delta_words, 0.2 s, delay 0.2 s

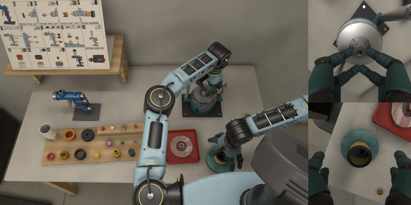R 240 927 285, 0 100 0, -48 0 88, 112, tips 18 -73 127, 19 72 128, -19 72 128, -19 -72 128. L 204 885 570, 0 100 0, -62 0 78, 20, tips 19 18 130, 19 -18 131, -19 -5 127, -19 5 127. Base. Camera 1032, -4 87 49, 100 4 0

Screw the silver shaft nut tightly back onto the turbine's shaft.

R right 0t500499500i500501499m500500500r500500500 L right 3 down 1 near 20 cw 63 close 15t500482493i499531484m500515492r500485492 B500500500
